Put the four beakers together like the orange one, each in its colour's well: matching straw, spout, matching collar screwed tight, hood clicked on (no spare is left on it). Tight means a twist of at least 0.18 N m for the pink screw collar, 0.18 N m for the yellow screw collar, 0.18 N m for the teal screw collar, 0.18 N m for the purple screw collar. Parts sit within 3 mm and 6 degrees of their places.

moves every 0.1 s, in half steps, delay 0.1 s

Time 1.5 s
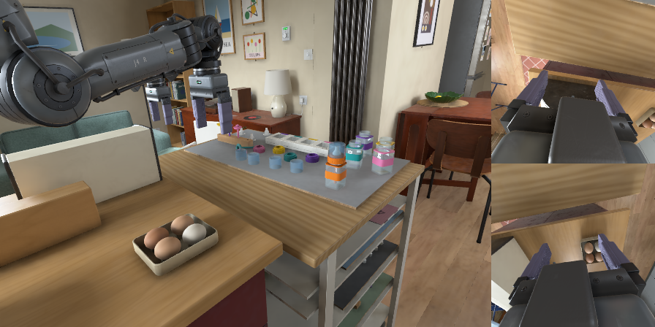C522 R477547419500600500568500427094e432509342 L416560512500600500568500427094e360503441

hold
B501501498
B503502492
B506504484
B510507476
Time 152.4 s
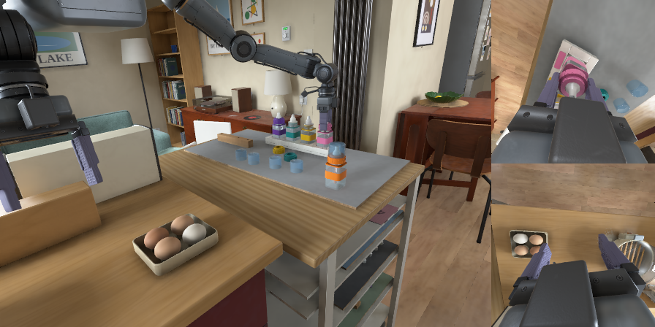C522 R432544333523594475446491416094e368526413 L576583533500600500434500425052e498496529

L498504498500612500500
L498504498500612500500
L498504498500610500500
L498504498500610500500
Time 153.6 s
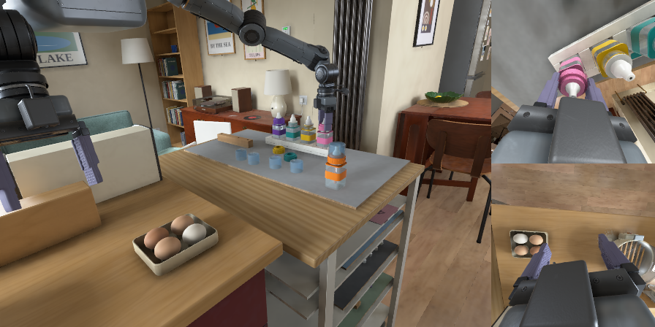C522 R432544333523594475446491416094e368526413 L576583534500600500502500600052e507483528

L500502496500516500500
hold
hold
hold
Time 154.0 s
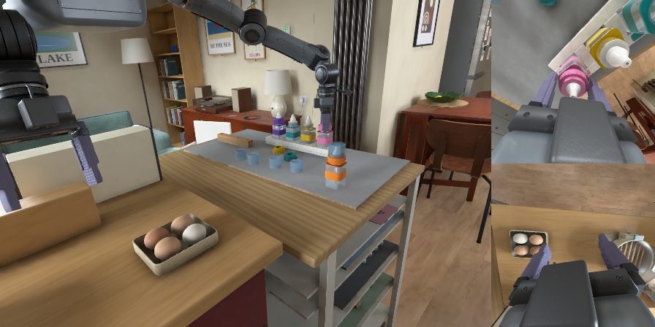C522 R432544333523594475446491416094e368526413 L576583533500600500516500599064e507483528

hold
hold
L502500500500450500500e491510507
L502500500500400500500
L498500500500386500500
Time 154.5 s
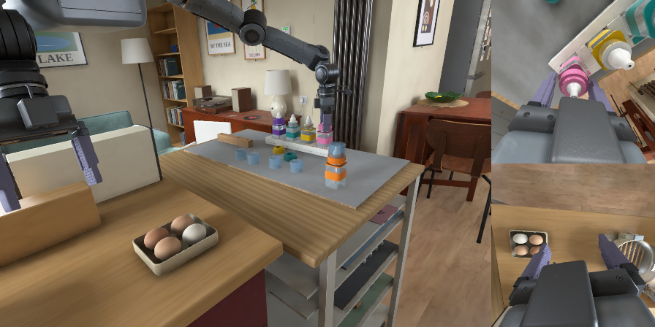C522 R432544333523594475446491416094e368526413 L576583533500600500489500599064e506485529

L500500500500384500500
L500500500500384500500
L500500500500384500500
L500500500500384500500
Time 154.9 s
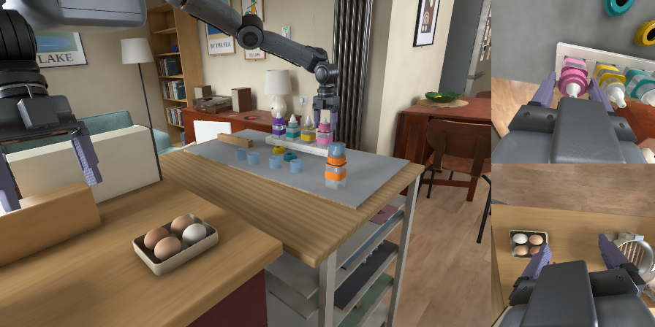C522 R432544333523594475446491416094e368526413 L576583533500600500416500554064e503488530

L500500500500384500500
L500500500500384500500
L500502500500382500500e480526496
L500500500500384500500
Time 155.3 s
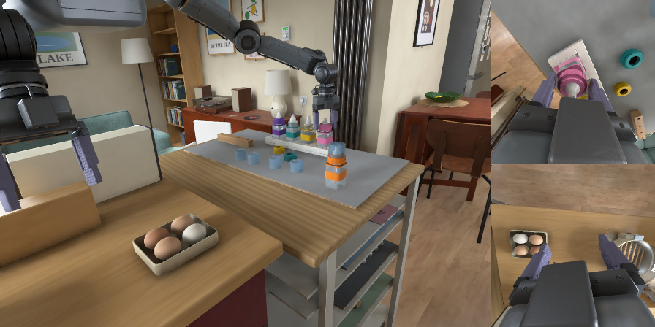C522 R432544333523594475446491416094e368526413 L576583533500600500405500469064e500493530

L498500500500384502500
L500500502500384500500
L502500500500384500500
L500502500500384500500e474536476
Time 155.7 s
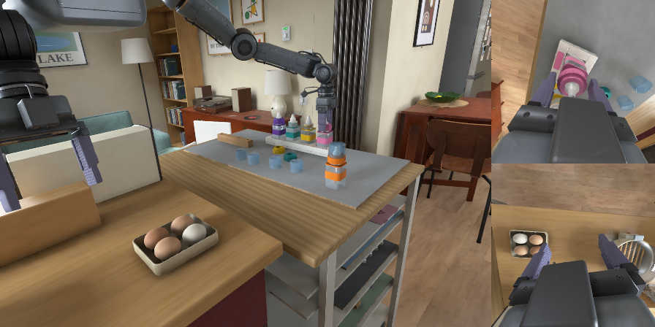C522 R432544333523594475446491416094e368526413 L576583533500600500465500406064e495499527

L500500500500384500500
L498502500500386500500
L500500500502386500500
L500500500502386500500
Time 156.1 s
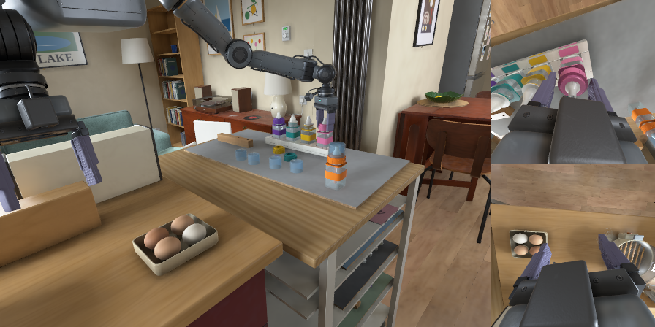C522 R432544333523594475446491416094e368526413 L576583533500600500551500414064e490506521

L502500500500384500500
L502500500500384500500
L502500500502386500500
L500500500502386500500
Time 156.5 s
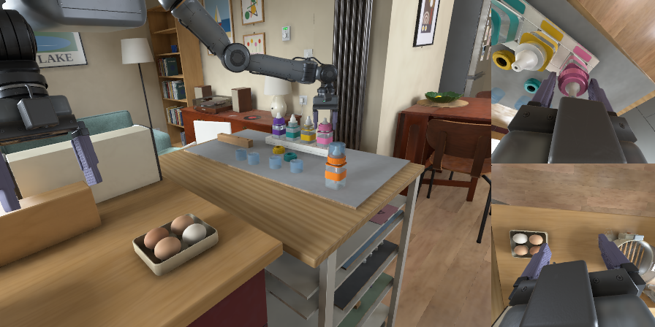C522 R432544333523594475446491416094e368526413 L576583533500600500599500486064e490507515

L500500500500384500500
L500500500500384500500
L500500500502384500500e516490481
L500500500502386500500
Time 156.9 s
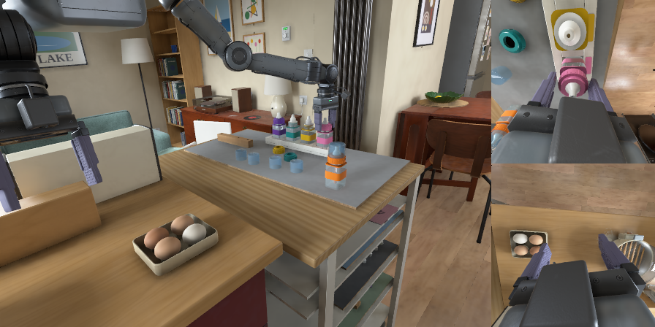C522 R432544333523594475446491416094e368526413 L576583533500600499573500569064e493506510

L500500500502394500482
L500498500500434500500
L500500500500478502500
hold
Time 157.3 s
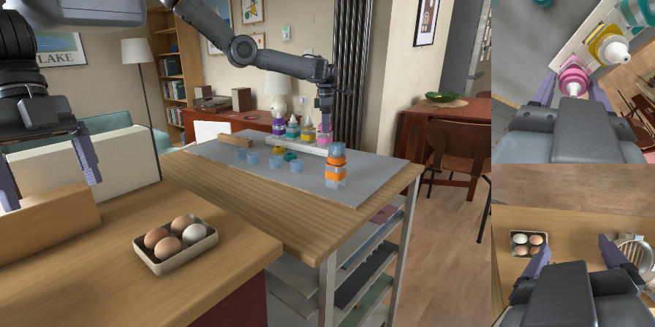C522 R432544333523594475446491416094e368526413 L576583533500600500518500598063e497502508

hold
hold
L500500500500508498500
L502500500500550498500
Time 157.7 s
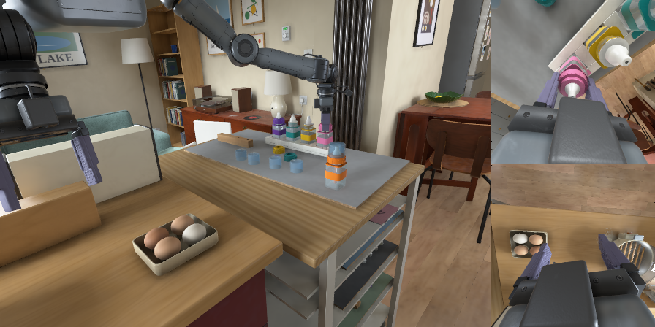C522 R432544333523594475446491416094e368526413 L576583533499600500519500598052e496502508

L502500500500594500500
L502500500500612500500
L502500500500616498500
L502500500498616498500
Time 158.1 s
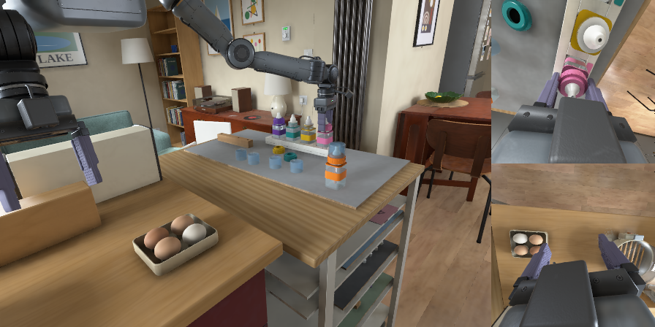C522 R432544333523594475446491416094e368526413 L576583533499600501578500563052e492506512

L502500500498616498500
L502500498500614498500e487506527
L502500498500614498500
L502500500498616500500
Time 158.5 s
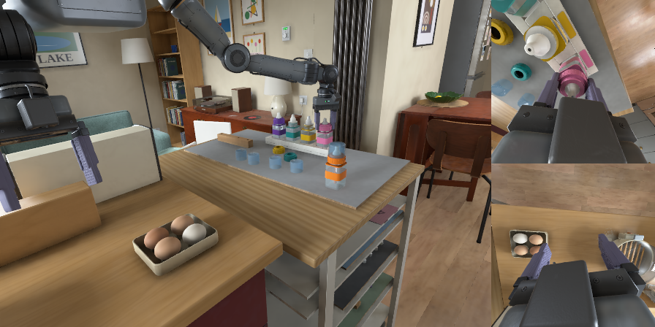C522 R432544333523594475446491416094e368526413 L576583533500600501598500479052e489507517

L502500498498616500500
L502500498498616500500
L500500498498616498500
L500500498498616498500
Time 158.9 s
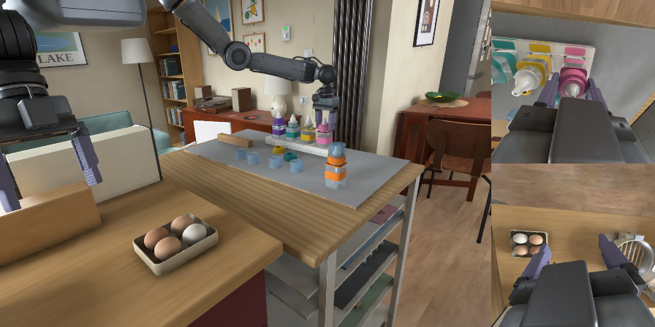C522 R432544333523594475446491416094e368526413 L576584533500600500544500410052e492504523

L500500498500614500500
L500500496500614500500
L500500498498616500500
L500500498498616502500
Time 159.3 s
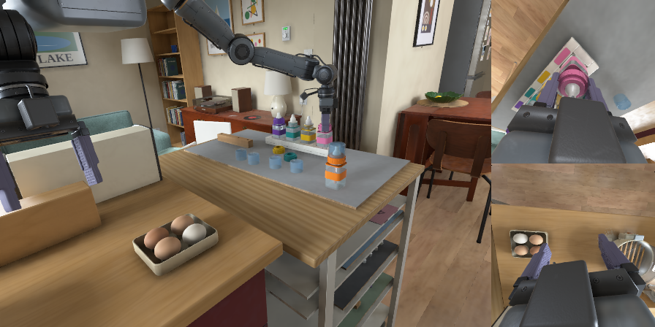C522 R432544333523594475446491416094e368526413 L576584533501600501458501409052e496498528

L500500498500616502500
L498500498500616502500
L498500498498614502500
L498500498498616502500
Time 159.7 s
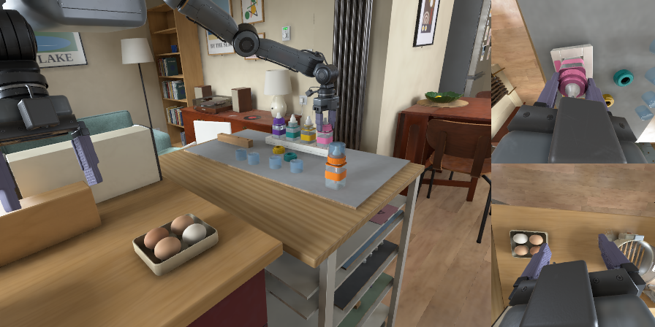C522 R432544333523594475446491416094e368526413 L576584533500600500403500476052e501491530

L498500498500616500500
L498500500500616500500
L498500500500616502500
L498500500500616502500
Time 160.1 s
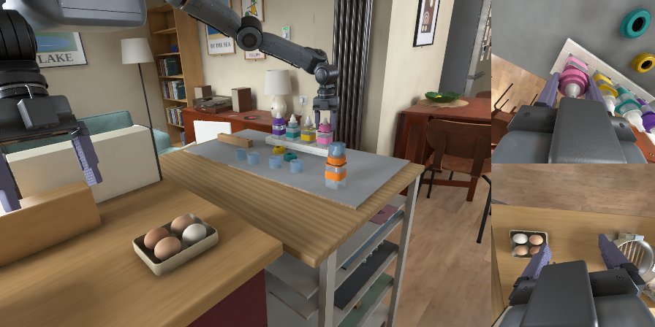C522 R432544333523594475446491416094e368526413 L576584533500600500420500560052e505486529

L498500500500614500500
L498500500500606500500
L500500500500594500500
L500500498500584500500e504496496
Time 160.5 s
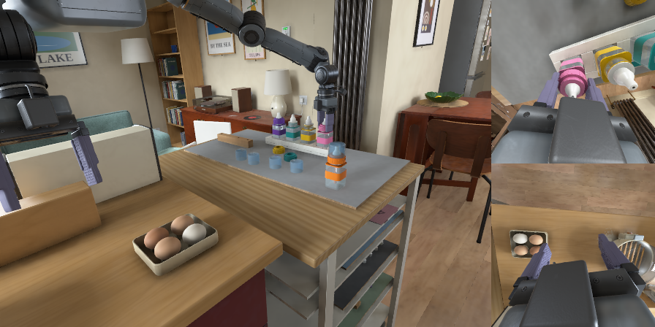C522 R432544333523594475446491416094e368526413 L576584533500600500489500599053e507483528

L500500498500570500500
L500500498500544500500
hold
L500500496498506500504
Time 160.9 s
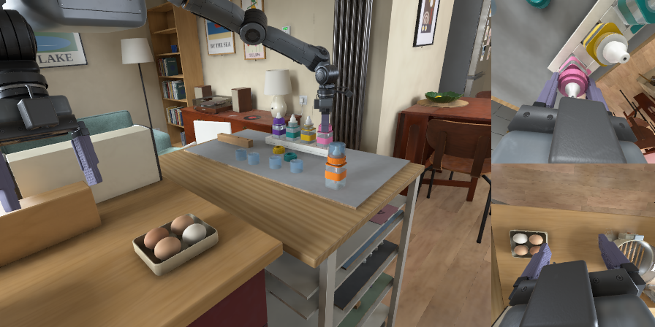C522 R432544333523594475446491416094e368526413 L576584534500600501528500596053e508483527

hold
hold
hold
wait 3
L500500498500504500512
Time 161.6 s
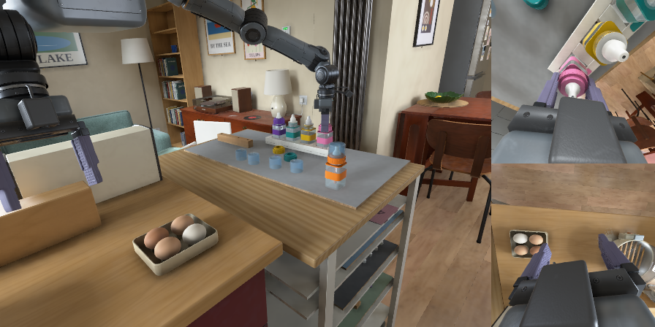C522 R432544333523594475446491416094e368526413 L576584534500600500528500596052e508483527

hold
hold
hold
L500488500
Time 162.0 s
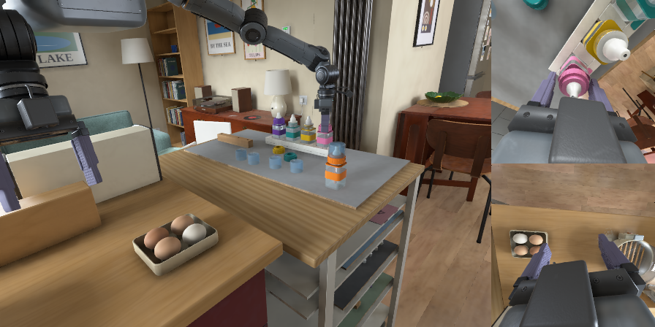C522 R432544333523594475446491416094e368526413 L576584533500600501530500595064e508483527

L500470500
L498458500498478500500e479512536
L492452499500436500500e470522537
L484454497500406500509
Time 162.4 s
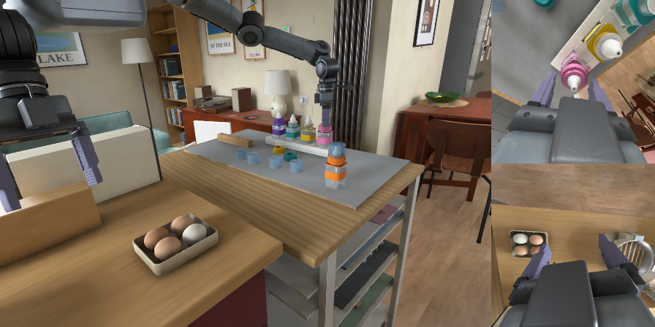C522 R432544333523594475446491416094e368526413 L575576533500600500508500600064e503486534

L477464492500398500500
L473476491500406502500
L475490490500430502500
L479500490500450500500
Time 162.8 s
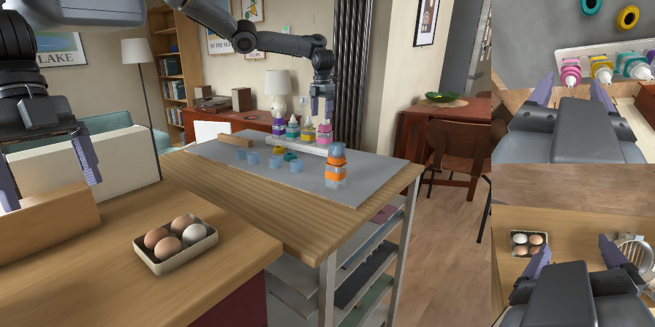C522 R432544333523594475446491416094e368526413 L570570531500600500444500583073e498491538

L481502490498458500500
L481502492498462500500e492498519
L481502492500462500500e499478536
L473504491500450502500e492480539
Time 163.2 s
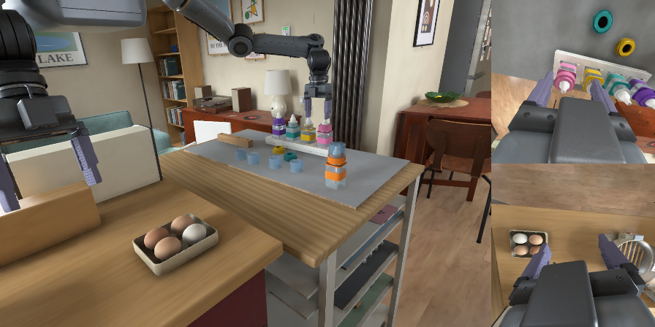C522 R432544333523594475446491416094e368526413 L566570529501600500422500562073e495491542

L457510484500428502500e479494536
L448512479500414502500e469504535
L444514479498406500500e465508533
L444514479500400500500e463510531
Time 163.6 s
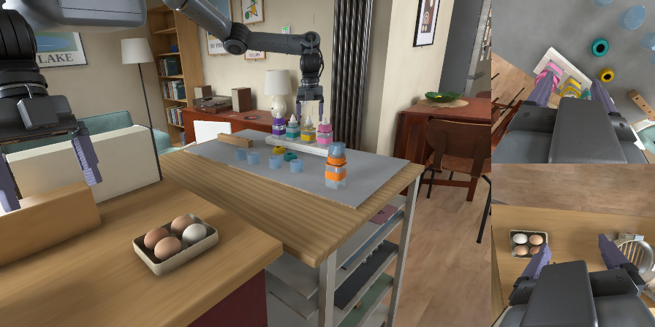C522 R432544333523594475446491416094e368526413 L555573525500600500400500505073e488491550

L442516479500398502500e466510525
L444518477498396502500e464518517
L451524481500394500500e472508518
L459534484500392500500e490486525
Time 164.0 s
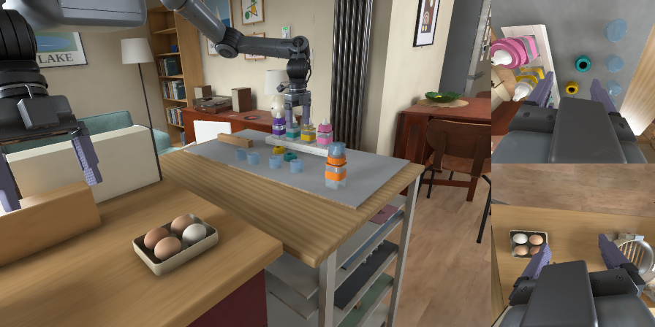C522 R432544333523594475446491416094e368526413 L543577520500600500426500433073e481494555

L471542487500390500500e504472522
L481552492500388500500e500496504
L490560497498388500500e485528485
L494566497498392500500
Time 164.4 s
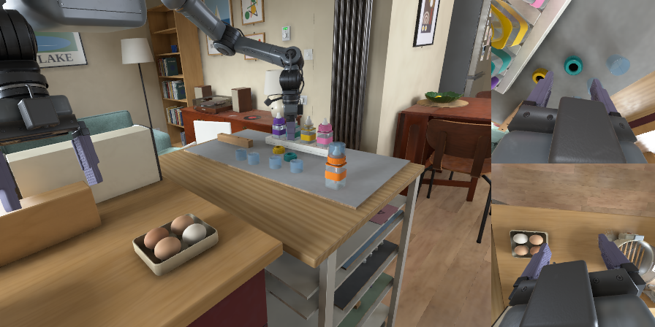C522 R432544333523594475446491416094e368526413 L538588519500600500502500400073e480494556

L498556500500410500500
L500540500500436500500
L502520500500466500500
L502506500500488500500
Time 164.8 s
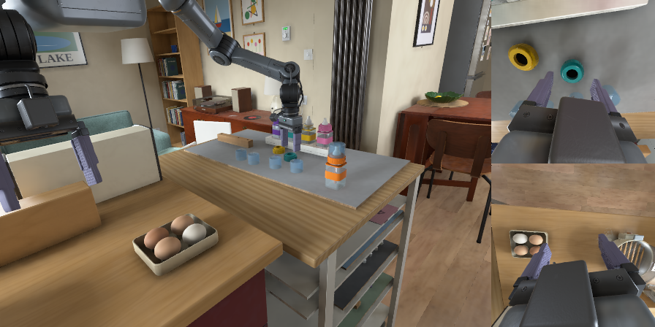C522 R432544333523594475446491416094e368526413 L538598518500600500551500414073e477501551

L500500500
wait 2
L500502500
L498516502
L496530504
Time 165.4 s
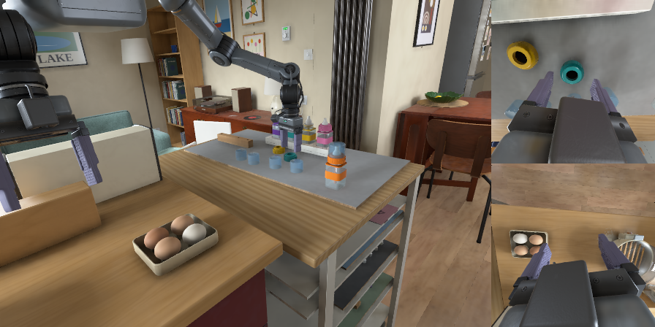C522 R432544333523594475446491416094e368526413 L538598519500600500551500414073e477501550

L498540502
L500542500
L500532498
L500520500500500498472
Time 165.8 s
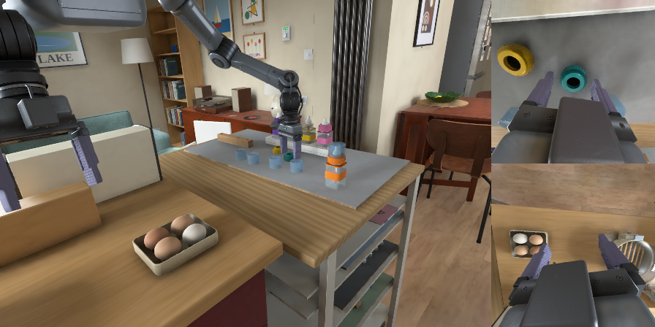C522 R432544333523594475446491416094e368526413 L538607519499600500551500414073e477504547

hold
hold
L500500500
hold
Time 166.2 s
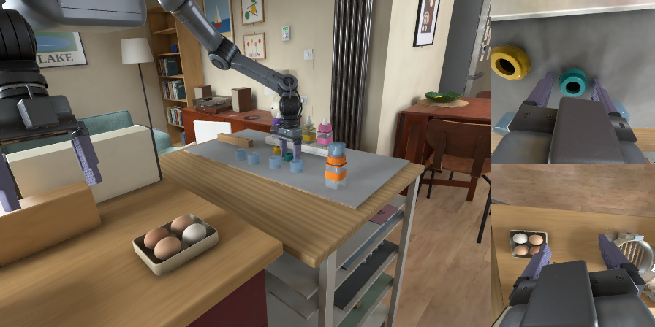C522 R432544333523594475446491416094e368526413 L538608519500600500551500414070e477504546

hold
hold
hold
hold
Le489514491
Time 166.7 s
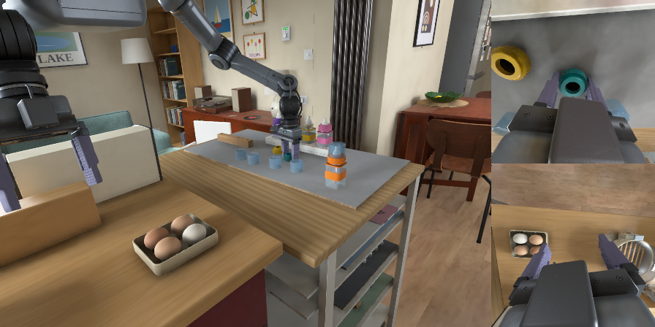C522 R432544333523594475446491416094e368526413 L538609519500600500551500414052e477504546

Le476528482
Le470532477
Le470532475
Le471532471
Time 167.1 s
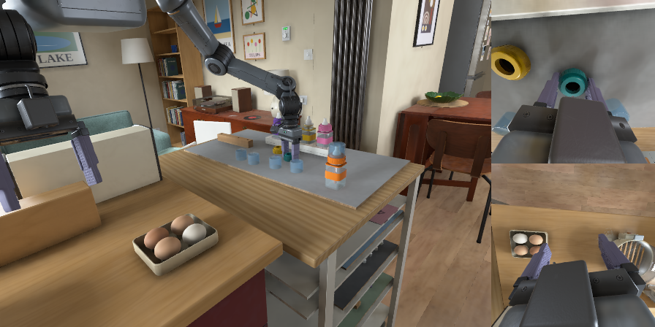C522 R432544333523594475446491416094e368526413 L538609519500600500551500414052e473509543

Le471530469
Le471528467
Le471526465
Le473526463
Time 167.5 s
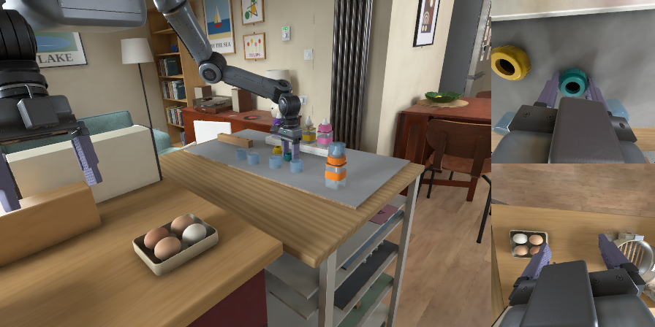C522 R432544333523594475446491416094e368526413 L538609519500600499551499414052e466515537

Le473524463
Le475520464
Le477518462
Le477516462
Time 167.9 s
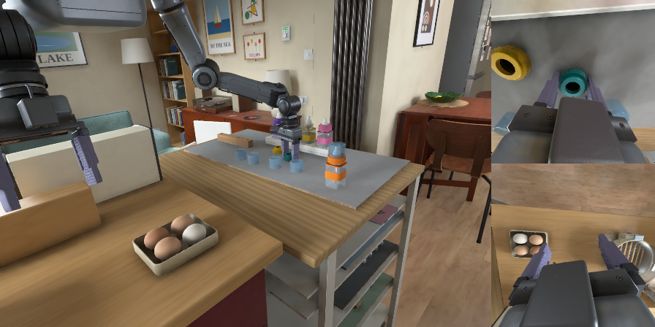C522 R432544333523594475446491416094e368526413 L538609519500600499551499414052e460520529

Le479514464
Le481512466
L500500500502500500500e483512468
Le487510469
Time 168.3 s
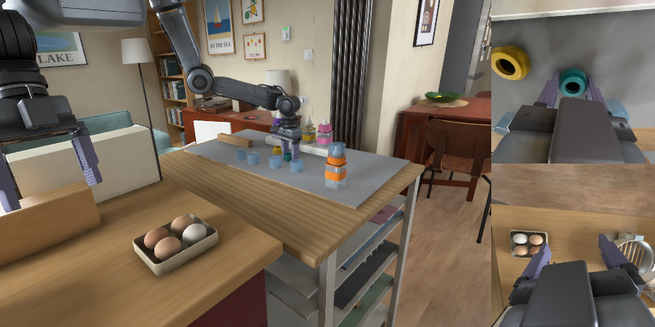C522 R432544333523594475446491416094e368526413 L538609519500600500551500414052e455524519

L502500500e489508471
Le491506471
Le493504471
L500492500
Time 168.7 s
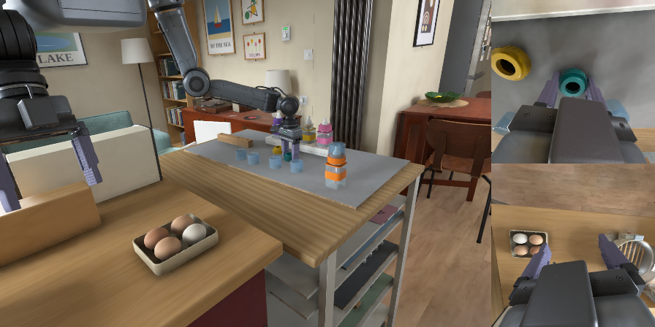C522 R432544333523594475446491416094e368526413 L538609519500600500551500414052e453525512

L498474500
L500454504500480500500
L501440506500442500500
L503436512500414500500
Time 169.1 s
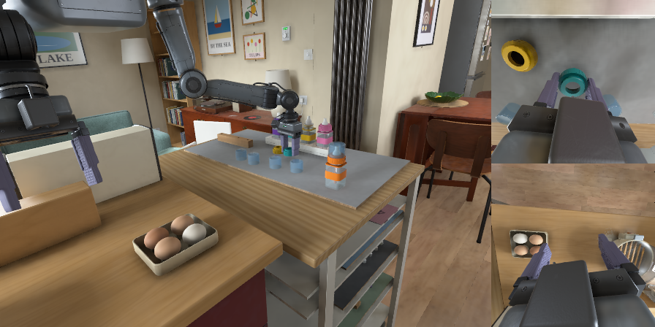C522 R432544333523594475446491416094e368526413 L538599520500600500568500426052e450526508

L506438523500400500500
L509444537500396500500
L512450547500396502500
L513454555500396502500
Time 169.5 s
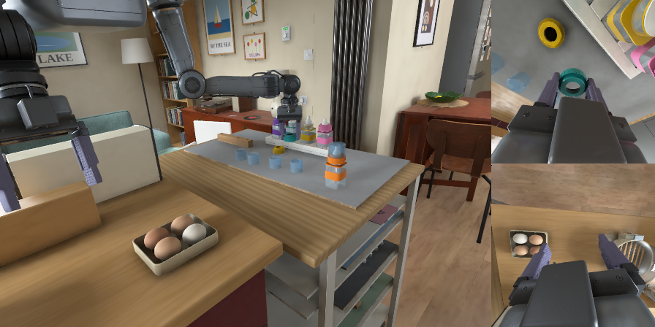C522 R432544333523594475446491416094e368526413 L539587527500600499600500496052e451526507

L514456562502394500500
L512458563502394500500
L512458563500396500500
L514458564500396500500
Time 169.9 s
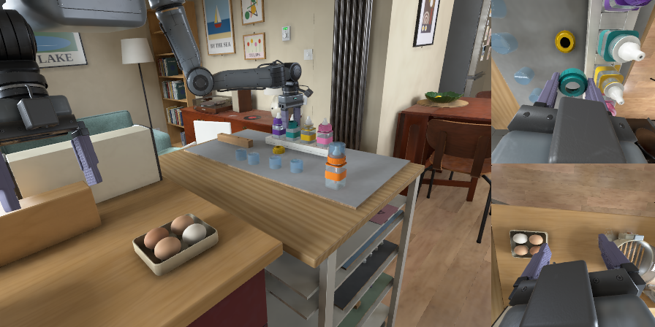C522 R432544333523594475446491416094e368526413 L542577541500600500571500570052e458524514

L514458564500394502500
L514458564500394502500
L514458564502396500500
L513468555502396500500
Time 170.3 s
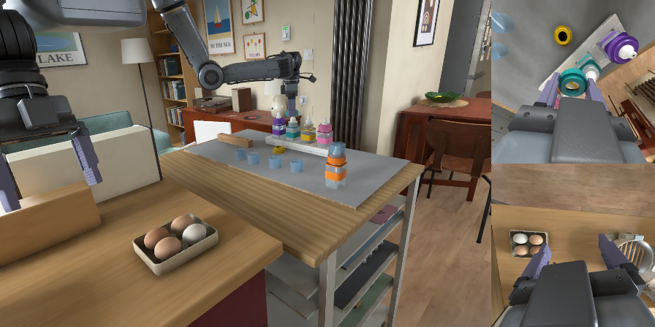C522 R432544333523594475446491416094e368526413 L545569553500600500508500600052e465521521

L510488545500396500500
L505506531500412500500
L503516514500440500500
L500516504500466500500
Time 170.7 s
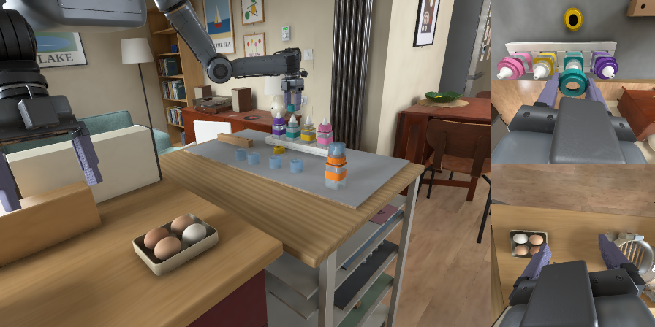C522 R432544333523594475446491416094e368526413 L547568562500600500437500578052e474515527

L500508500500486500500
hold
hold
hold
hold
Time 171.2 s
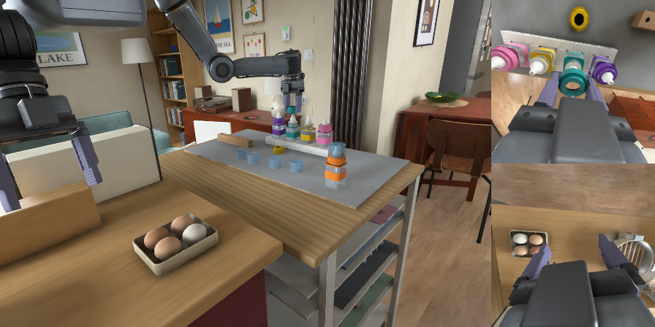C522 R432544333523594475446491416094e368526413 L547569562500600500433500574052e474515526

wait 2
L500526500511500489500
L500548500522500480500e480530410
L495548493520500482500e476526411
L494530495515500487500
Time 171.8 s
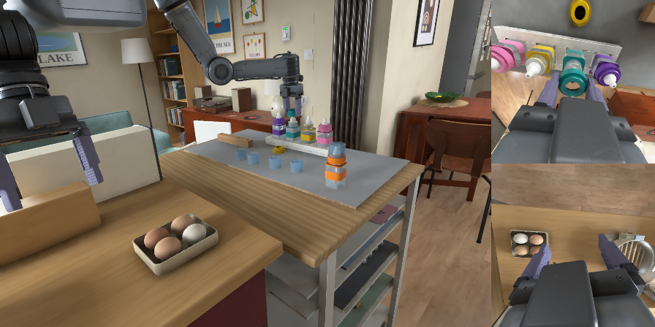C522 R432544333523594475446491417094e368526413 L547575562509599509433500574052e471519513

L498518500509500493500
L498514498
L500510498
L502508500
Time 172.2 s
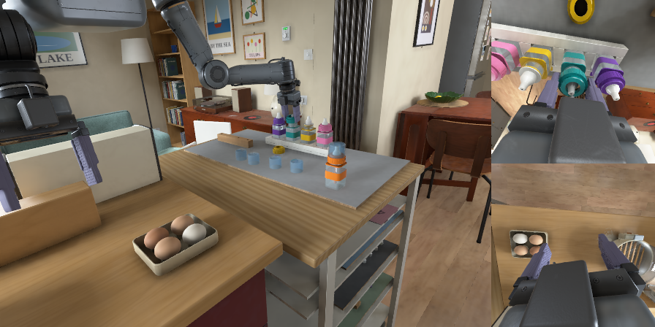C522 R432544333523594475446491416094e368526413 L546579562514598514433499574052e470520508

L504506504
L505504507
L506504505493500507500
L502506502485500515500
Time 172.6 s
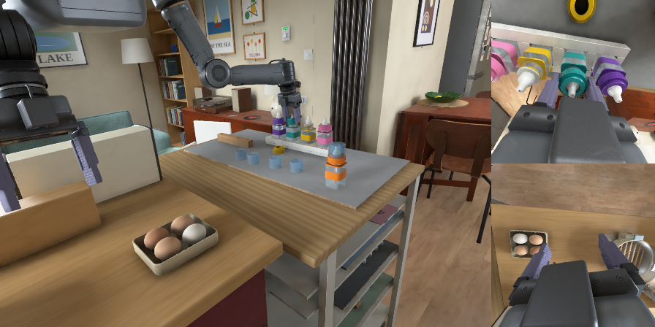C522 R432544333523594475446491416094e368526413 L547581562513598513433499574052e473519509

L502504502480500518500
L500504498482500516500
L498506498489500511500
L496508498
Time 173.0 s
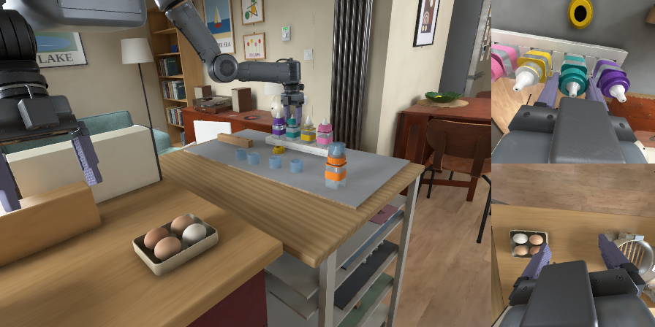C522 R432544333523594475446491416094e368526413 L547582562501600501433500574052e479515517

hold
hold
L498504498500532500500
L498504498500568500500
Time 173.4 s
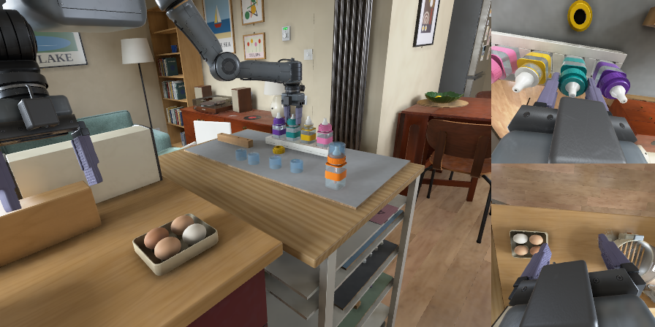C522 R432544333523594475446491416094e368526413 L547582562500600500435500576052e478515517

L498504500500592500500
L498504498500604500500
L498504498498610500500
L498504498498612500500
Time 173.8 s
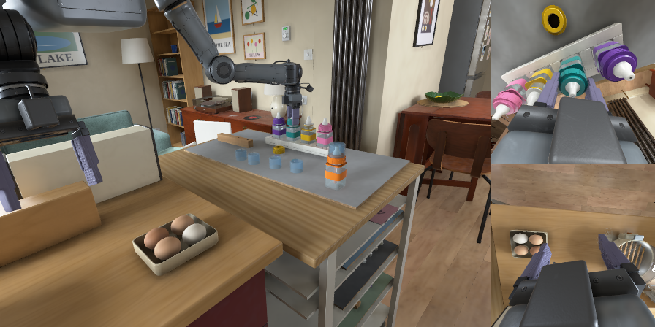C522 R432544333523594475446491416094e368526413 L547582562500600500500500600052e473518518

L498504498500612500500
L496504498500610500500
L498504498500610500500
L498504498500612502500
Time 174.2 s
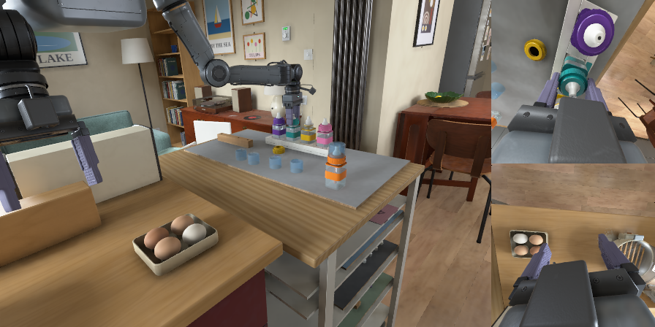C522 R432544333523594475446491416094e368526413 L547582562500600500575500566052e468520519

L498504498500612502500
L496504498500610500500
L496504498498610500500
L498504498500610502500
